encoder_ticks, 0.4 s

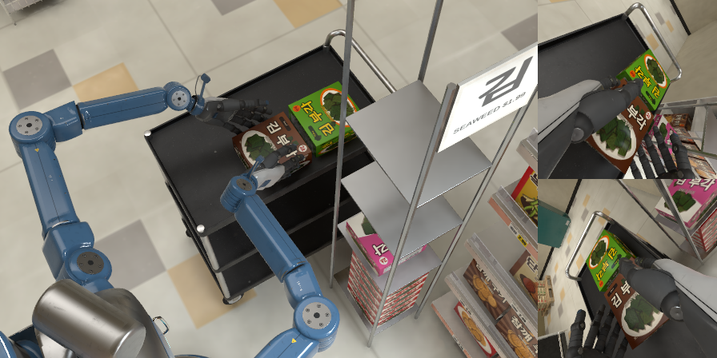R joints 82 -11 -94 82 -148 58 9, 698 491 1011, 29 93 -22, 65 -36 -66, 54, tips 84 134 119, 48 201 140, 8 217 146, -32 207 137, -68 169 124. L joints 55 91 -66 99 127 -36 63, 697 536 1005, 31 -90 -30, -65 -43 62, 62, tips 97 -124 122, 48 -200 141, 8 -215 149, -32 -202 142, -69 -170 124. Torso joints 338. Camera 308 -475 2728, 18 43 -88, 87 -49 -6
2984,1919,973,2977,366,2709,2156,54,84,134,119,48,201,140,8,217,146,-32,207,137,-68,169,124,2668,3085,1297,3174,3489,1637,2768,62,97,-124,122,48,-200,141,8,-215,149,-32,-202,142,-69,-170,124,338

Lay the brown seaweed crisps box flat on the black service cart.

2976,1933,975,2990,348,2690,2165,55,89,130,120,48,205,135,8,218,145,-32,208,135,-69,171,122,2668,3079,1297,3158,3526,1621,2736,63,97,-124,122,49,-206,134,8,-215,149,-33,-208,135,-70,-175,117,338
